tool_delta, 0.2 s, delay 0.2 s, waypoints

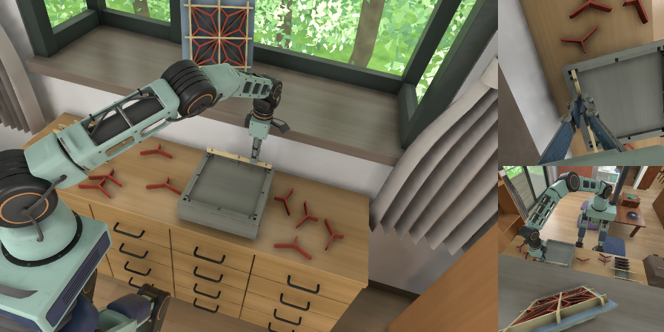R 114 796 870, -1 100 -1, -24 -1 -97, 5. Base. Camera 934, 8 69 72, 99 -12 0

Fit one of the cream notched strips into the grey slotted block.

R498505506500500500495 B500500500
